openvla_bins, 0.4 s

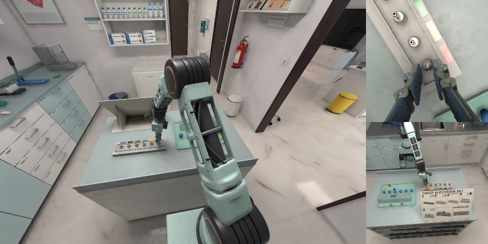R -164 115 816, -16 72 68, 13 -67 73, 20. Base. Camera 1572, 0 -73 -68

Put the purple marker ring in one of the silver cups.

151 83 117 124 154 150 68 128 128 128
